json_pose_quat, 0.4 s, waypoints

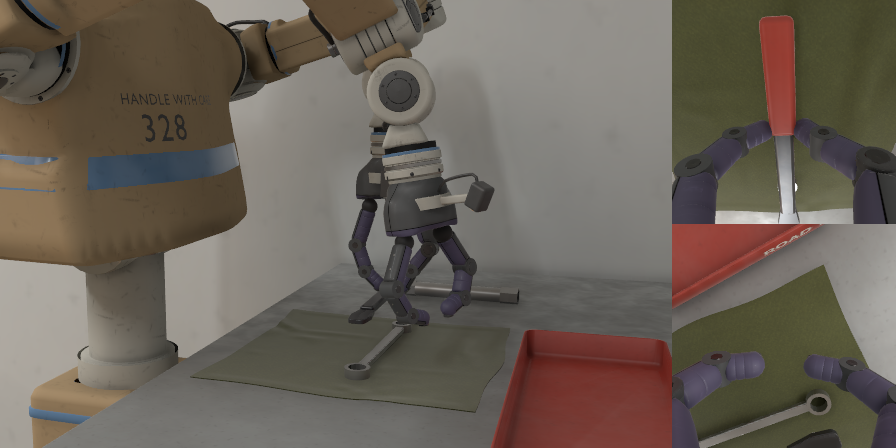R 419 -84 67, 17 -3 -98, -48 -87 -5, 26, tips 0 -21 130, 0 21 130. L 340 51 78, -1 -5 -100, 100 -3 0, 15, tips 0 15 145, 0 -16 146. Base. Camera 559 -875 286, -30 94 -15, 95 30 0
{"right": {"position": [0.419, -0.084, 0.067], "rotation": [0.005, -0.964, 0.251, -0.088], "gripper": 0.026, "thumb": [0.000, -0.021, 0.130], "index": [0.000, 0.021, 0.130]}, "left": {"position": [0.340, 0.051, 0.078], "rotation": [0.015, 0.719, 0.695, -0.018], "gripper": 0.015, "thumb": [0.000, 0.015, 0.145], "index": [0.000, -0.016, 0.146]}, "base": [0.000, 0.000, 0.000]}

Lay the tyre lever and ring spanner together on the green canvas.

{"right": {"position": [0.447, -0.113, 0.071], "rotation": [-0.002, -0.990, 0.063, -0.123]}, "left": {"position": [0.339, 0.039, 0.039], "rotation": [0.017, 0.719, 0.695, -0.019], "gripper": 0.000, "thumb": [0.000, 0.004, 0.141], "index": [0.000, 0.001, 0.139]}}
